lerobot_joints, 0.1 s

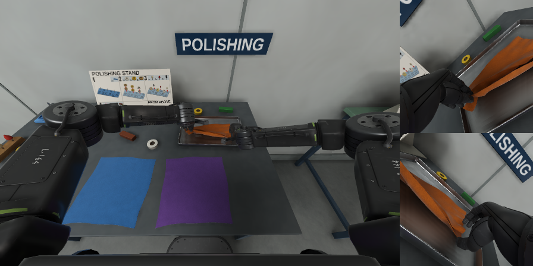R joints 89 41 -121 105 18 -57 105, 586 -166 42, 26 -1 -96, 96 -4 26, 31, tips 13 18 104, 18 61 105, 4 61 105, -10 61 102, -23 63 91. L joints 88 22 -105 90 49 -65 83, 597 42 77, 0 0 -100, -100 -2 0, 0, tips 13 -36 106, 18 -45 106, 3 -41 106, -11 -38 102, -24 -40 91. Torso joints 747. Base. Head 0 48. Camera 134 -1 565, 67 0 -75, 0 -100 0
{"right_j1.pos": 89.3, "right_j2.pos": 40.6, "right_j3.pos": -120.9, "right_j4.pos": 105.1, "right_j5.pos": 18.1, "right_j6.pos": -57.1, "right_j7.pos": 104.8, "right_grip.pos": 38, "right_thumb_x.pos": 12.6, "right_thumb_y.pos": 17.7, "right_thumb_z.pos": 104.0, "right_index_x.pos": 17.6, "right_index_y.pos": 60.7, "right_index_z.pos": 105.1, "right_middle_x.pos": 3.5, "right_middle_y.pos": 61.0, "right_middle_z.pos": 105.3, "right_ring_x.pos": -10.3, "right_ring_y.pos": 61.2, "right_ring_z.pos": 102.3, "right_little_x.pos": -23.4, "right_little_y.pos": 63.1, "right_little_z.pos": 91.5, "left_j1.pos": 87.6, "left_j2.pos": 22.4, "left_j3.pos": -105.0, "left_j4.pos": 89.6, "left_j5.pos": 49.1, "left_j6.pos": -64.8, "left_j7.pos": 82.9, "left_grip.pos": 0, "left_thumb_x.pos": 13.0, "left_thumb_y.pos": -35.8, "left_thumb_z.pos": 105.6, "left_index_x.pos": 18.3, "left_index_y.pos": -44.6, "left_index_z.pos": 106.2, "left_middle_x.pos": 3.2, "left_middle_y.pos": -41.4, "left_middle_z.pos": 106.2, "left_ring_x.pos": -10.7, "left_ring_y.pos": -37.8, "left_ring_z.pos": 102.3, "left_little_x.pos": -23.6, "left_little_y.pos": -40.5, "left_little_z.pos": 91.3, "t1.pos": 746.8, "forward.pos": 0.0, "left.pos": 0.0, "turn_left.pos": 0.0, "pan.pos": -0.1, "tilt.pos": 48.0}

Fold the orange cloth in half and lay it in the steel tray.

{"right_j1.pos": 89.1, "right_j2.pos": 40.5, "right_j3.pos": -120.9, "right_j4.pos": 104.9, "right_j5.pos": 18.1, "right_j6.pos": -57.1, "right_j7.pos": 104.9, "right_grip.pos": 29, "right_thumb_x.pos": 12.6, "right_thumb_y.pos": 21.7, "right_thumb_z.pos": 104.0, "right_index_x.pos": 17.6, "right_index_y.pos": 56.7, "right_index_z.pos": 105.1, "right_middle_x.pos": 3.5, "right_middle_y.pos": 56.0, "right_middle_z.pos": 105.3, "right_ring_x.pos": -10.3, "right_ring_y.pos": 56.2, "right_ring_z.pos": 102.3, "right_little_x.pos": -23.4, "right_little_y.pos": 57.1, "right_little_z.pos": 91.5, "left_j1.pos": 87.6, "left_j2.pos": 22.5, "left_j3.pos": -105.0, "left_j4.pos": 89.6, "left_j5.pos": 49.2, "left_j6.pos": -64.7, "left_j7.pos": 82.8, "left_grip.pos": 0, "left_thumb_x.pos": 13.6, "left_thumb_y.pos": -51.1, "left_thumb_z.pos": 99.9, "left_index_x.pos": 17.3, "left_index_y.pos": -34.2, "left_index_z.pos": 102.8, "left_middle_x.pos": 4.1, "left_middle_y.pos": -36.7, "left_middle_z.pos": 103.1, "left_ring_x.pos": -10.7, "left_ring_y.pos": -37.7, "left_ring_z.pos": 102.3, "left_little_x.pos": -23.4, "left_little_y.pos": -40.4, "left_little_z.pos": 91.3, "t1.pos": 746.8, "forward.pos": 0.0, "left.pos": -0.1, "turn_left.pos": 0.0, "pan.pos": -0.1, "tilt.pos": 48.0}
